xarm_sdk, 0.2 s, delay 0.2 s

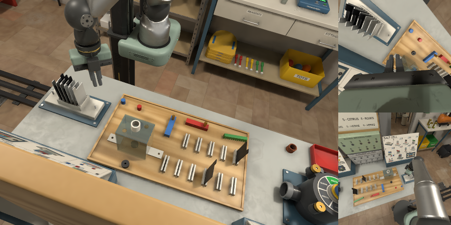R -7 -465 205, 8 -7 -99, 76 65 2, 6. Base. Camera 296 -895 757, -7 59 -81, 95 28 13
arm.set_servo_cartesian([-7.2, -465.3, 205.2, 179.0, 6.1, 130.2])
arm.set_gripper_position(44)
base.move(0.0, 0.0, 0.0)

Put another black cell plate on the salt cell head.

arm.set_servo_cartesian([90.4, -487.2, 201.5, 179.2, 4.7, 161.0])
arm.set_gripper_position(61)
base.move(0.1, 0.0, 0.0)
